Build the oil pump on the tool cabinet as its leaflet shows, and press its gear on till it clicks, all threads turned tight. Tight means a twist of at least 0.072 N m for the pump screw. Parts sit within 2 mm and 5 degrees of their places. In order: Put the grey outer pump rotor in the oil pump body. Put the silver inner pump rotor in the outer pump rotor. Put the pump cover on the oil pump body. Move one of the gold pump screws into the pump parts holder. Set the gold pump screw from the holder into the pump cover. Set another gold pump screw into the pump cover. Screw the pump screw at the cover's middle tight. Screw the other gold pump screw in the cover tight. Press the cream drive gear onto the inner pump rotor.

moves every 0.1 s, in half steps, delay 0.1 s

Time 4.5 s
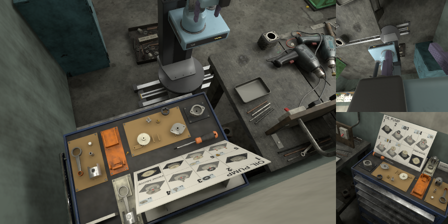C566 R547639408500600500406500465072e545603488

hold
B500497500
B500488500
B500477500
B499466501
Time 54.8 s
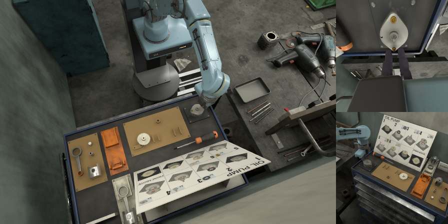C566 R546709347500600500451500587013e522636422

R506514501
R505512502
R501508507
R496502509
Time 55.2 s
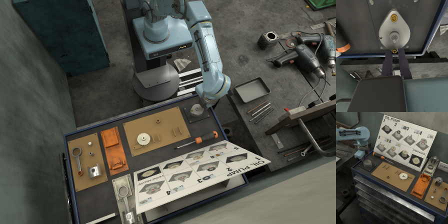C566 R547712347500600500451500587013e523637422

R485498500
R475498493
R481500485
R499500482
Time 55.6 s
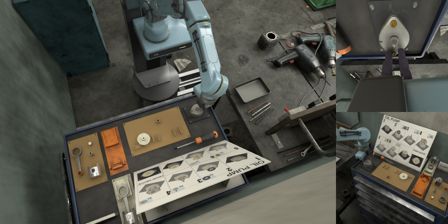C566 R545712346500600500451500587013e522636422

R522500495
R529500509
R519500517
R498500519
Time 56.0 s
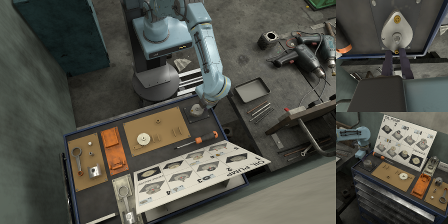C566 R548712346499600500451499587014e523638421

R480500506
R471498491
R480498482
R499498482
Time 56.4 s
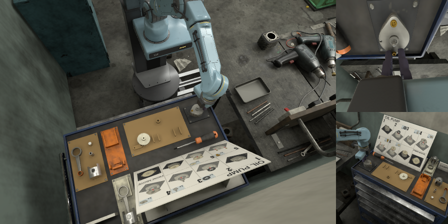C566 R545712346500600500451500587013e522636422

R522500495
R529502509
R519500517
R498500519
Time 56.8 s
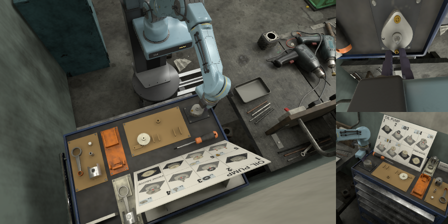C566 R548712347499600500451499587013e524638422

R478500505
R471500491
R480500482
R501500483
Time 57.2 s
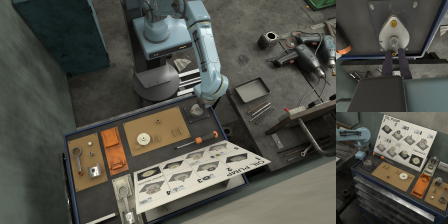C566 R545712346500600500451500587013e522636422

R522500495
R529500509
R517500516
R498500519
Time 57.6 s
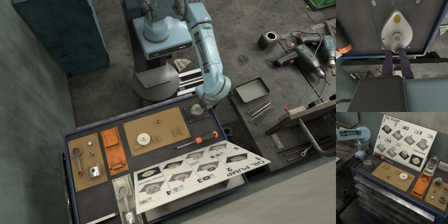C566 R548712346499600500451499587014e524639421

R480500506
R471498491
R480498482
R499500482
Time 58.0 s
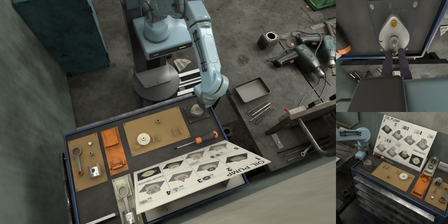C566 R544712345500600500451500587013e522637421

R522500495
R529502509
R519500517
R498500519
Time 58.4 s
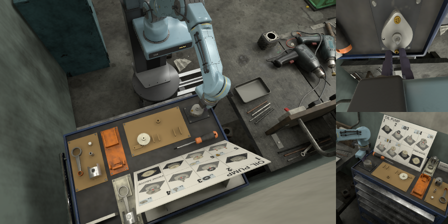C566 R548712346499600500451499587014e524639421

R480500506
R471500491
R480500482
R499498482
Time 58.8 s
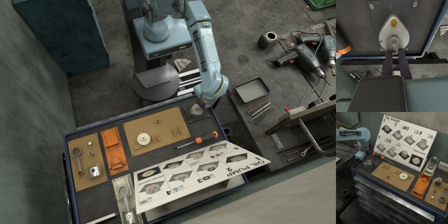C566 R545712346500600500451500587013e522636422

R522500495
R528500511
R519500517
R498500519
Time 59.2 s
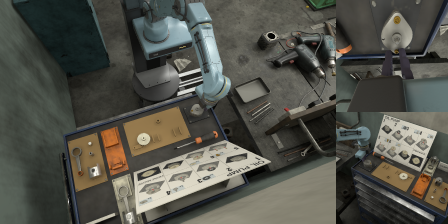C566 R547712346499600500451499587014e524638421

R480500506
R471500491
R480500482
R499498482
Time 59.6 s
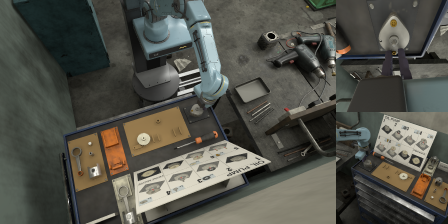C566 R545712346500600500451500587013e522636422

R522500495
R529500509
R519500517
R500500520
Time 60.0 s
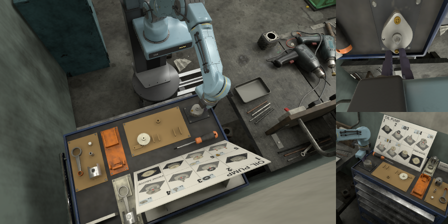C566 R548712347499600500451500587013e524638422

R480500506
R471500491
R480500482
R499500482
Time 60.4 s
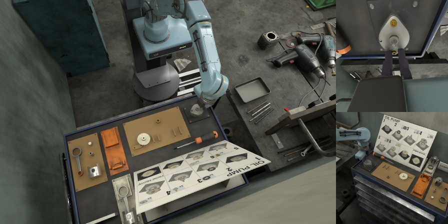C566 R545712346500600500451500587013e522636422

R522500495
R529500509
R519500517
R500500520
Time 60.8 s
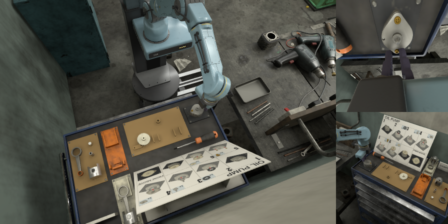C566 R547712346500600500451500587014e524639421

R481500507
R471500491
R478500481
R499500482
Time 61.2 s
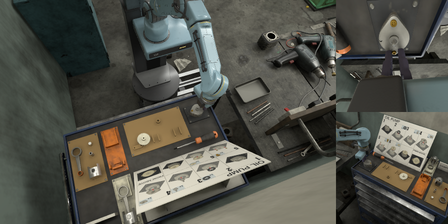C566 R544712346500600500451501587013e522637421

R520500494
R524502509
R515500511
R498500505
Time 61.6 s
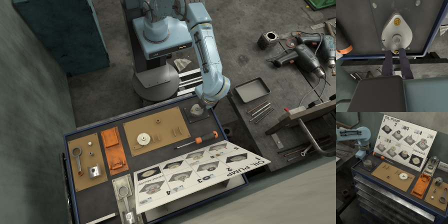C566 R547712346499600500451500587014e524638421

R493500501
hold
hold
R499500502500500500487
R498500504
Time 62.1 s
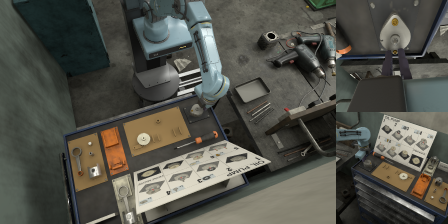C566 R546712346500600500451500587013e523637422

R497500507
R493500510
R490500513
R488500517502504501500
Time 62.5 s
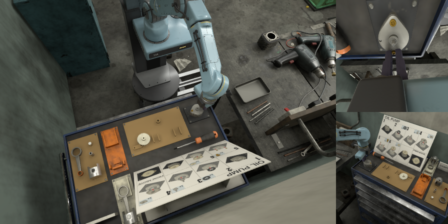C566 R546712347500600499451500587007e523636423

R487500518502516501500
R489500519504530502500
R491500520506538501500
R491500520506538501500
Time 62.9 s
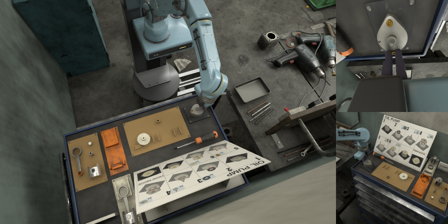C566 R546712347501600497461503592007e523635424

R493500521508538501500
R495500522508538501500
R495500522506538501500e505498504
R496500523506538501500e505498504
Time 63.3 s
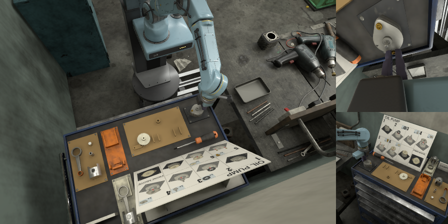C566 R545712347501600498487503599007e525635425

R499500522506538501500
R501500522506540501500
R501500522506540501500
R503500523507536499500
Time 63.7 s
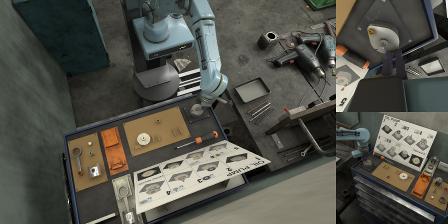C566 R545712347500600497515503599007e527636425

R505500522507522499500
R504502520
R504502511
R502502501506502501510
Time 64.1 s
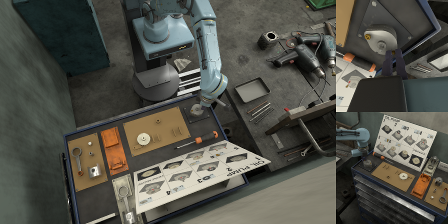C566 R545712347500600497531503595007e528637425

R501500498506502501504
R502500496
hold
hold
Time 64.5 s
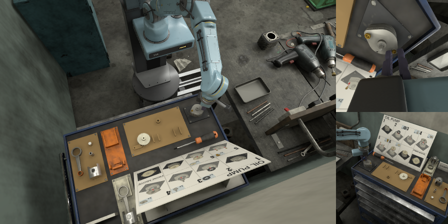C566 R545712346500600500532500595012e529638424

hold
hold
R496494498500496500500
R495484498500490500500
R487470494498474499500
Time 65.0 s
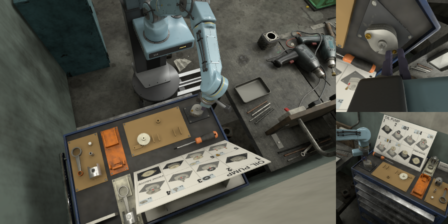C566 R544711346500600501530500595012e528638423

R479464493500458500500
R467470490500442500500
R465482486500430500500
R465502486500430500500
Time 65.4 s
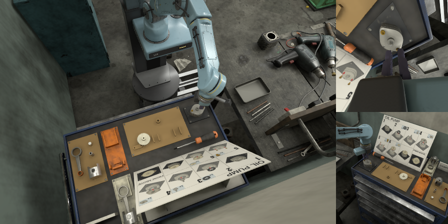C566 R540705345500600500501500600012e523636423

R468520488500436500500
R476526491502452501500
R485522495500472500500
R495512498500488500500
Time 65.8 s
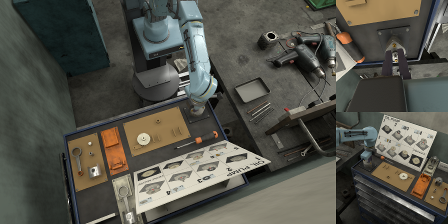C566 R533708342500600500456500590012e517636420

R498502499500496500500
hold
hold
R504506502
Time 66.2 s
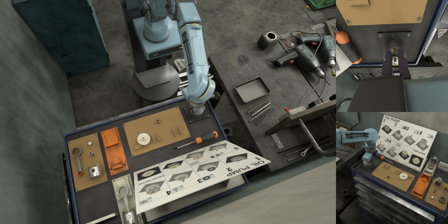C566 R533709342500600500450500587012e516637419

R505510502499502502500
R507514503
R505512504
R501508507
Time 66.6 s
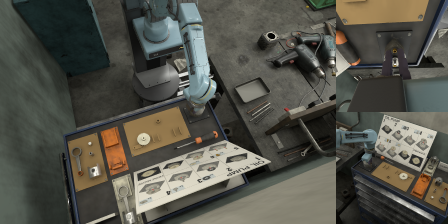C566 R534712342500600500451500587012e517637419

R496502509
R485500500
R475500493
R481500485
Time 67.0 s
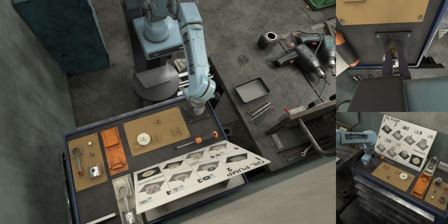C566 R533712342500600499451501587012e517636420

R499498482
R522500495
R531500510
R520500518
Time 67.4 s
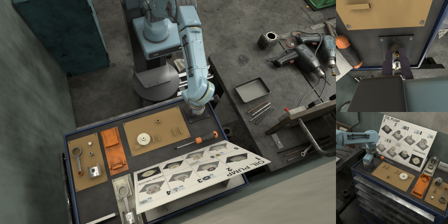C566 R533712341499600500451500587014e516639418

R499500517
R480500504
R471500491
R479498484
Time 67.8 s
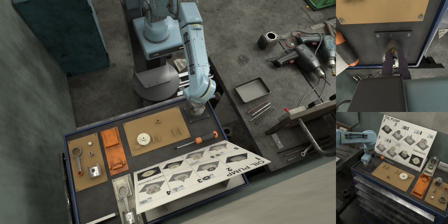C566 R533712343500600499451501587012e517636420

R499498482
R522500495
R531502510
R520500518
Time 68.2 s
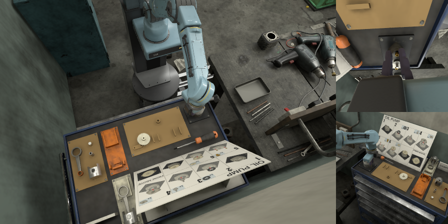C566 R534712341499600500451500587014e517638418

R499500517
R480500504
R471500491
R480500482
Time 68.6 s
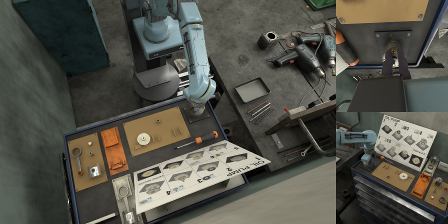C566 R533712343500600499451501587012e517636420

R499500482
R522500495
R531502510
R520502518
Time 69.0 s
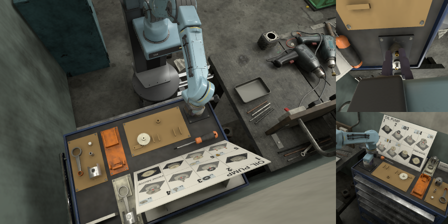C566 R533712341499600500451499587014e517639418

R499500517
R480500504
R473498492
R479498484
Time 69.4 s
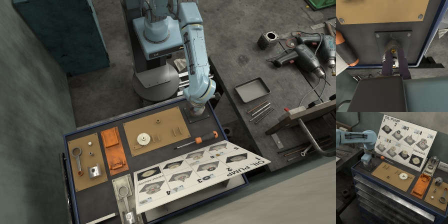C566 R533712343500600500451500587012e517636420

R498498481
R523500493
R531502510
R520502518
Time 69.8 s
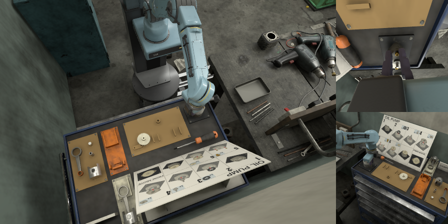C566 R533712341499600500451499587014e517638418

R501500518
R480500504
R471500491
R479500484
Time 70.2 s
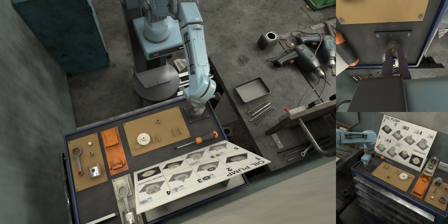C566 R532712342500600499451501587012e516637419

R499498482
R522500495
R531500510
R519500517
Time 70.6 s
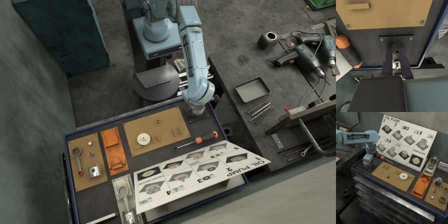C566 R534712341499600500451499587014e518638418

R499500517
R480500504
R473500492
R480500482
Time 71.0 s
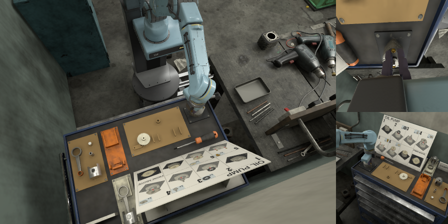C566 R532712342500600499451501587012e516637419

R499500482
R522500495
R531500510
R519500517
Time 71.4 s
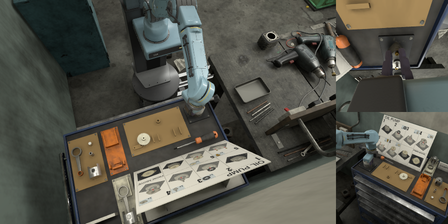C566 R533712341499600500451499587014e517639418

R499500517
R480500504
R473500492
R479500484
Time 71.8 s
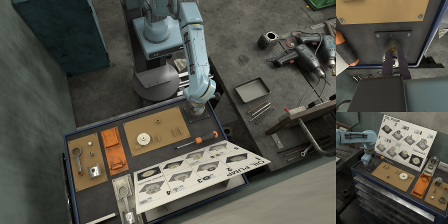C566 R533712342500600499451500587012e517636420

R499500482
R522500495
R531500510
R520500518
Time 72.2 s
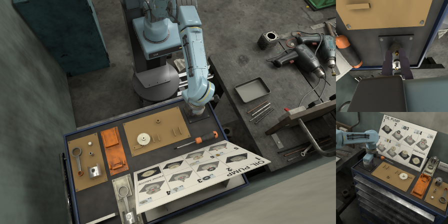C566 R533712341499600500451499587014e517639418

R499502517e490480513
R480500504
R471500491
R480500482
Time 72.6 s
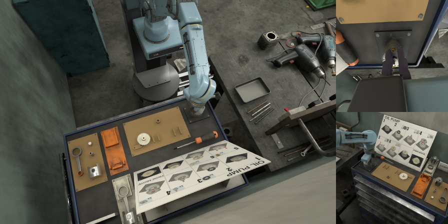C566 R534712343500600500451500587012e516636420

R496500480
R518500495
R525500507
R517500510
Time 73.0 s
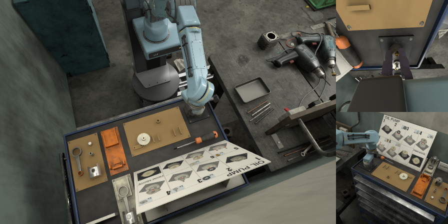C566 R532712340499600500451500587013e516638417

R501500507
R495500502
hold
hold
